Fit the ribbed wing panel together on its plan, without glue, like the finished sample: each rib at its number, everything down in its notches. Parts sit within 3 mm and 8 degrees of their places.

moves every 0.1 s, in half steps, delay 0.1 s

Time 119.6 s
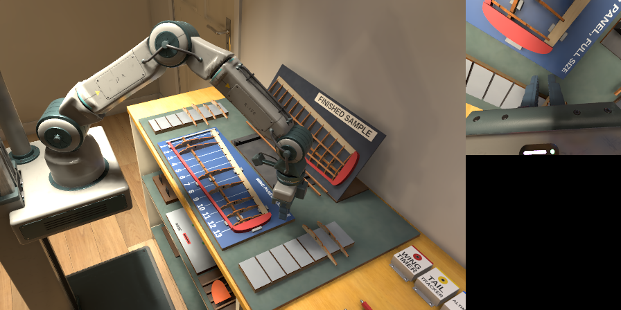C538 R545686413500600500554500584015e475587449

R577502443500570500500
R566502452498560499500
R552500464499548497500
R531502477499530497500
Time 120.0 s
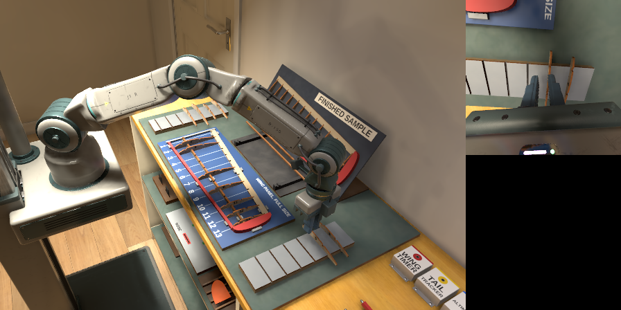C538 R559686403500600500585500553015e483603442

R518508488501516498500
R508512495
R503512499
R500510500
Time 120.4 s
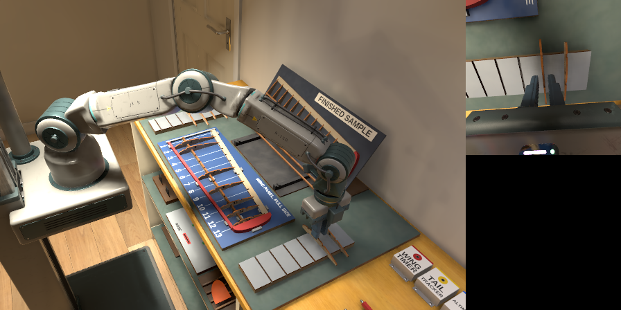C538 R561688402500600500588500547015e485607439

hold
hold
hold
R502512494
R504524491
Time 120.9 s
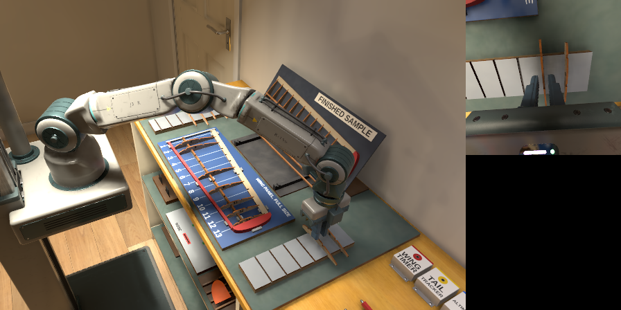C538 R561690401500600500588499547015e485608439

R503528492
R501518498
R500510500
R500504500500500500485
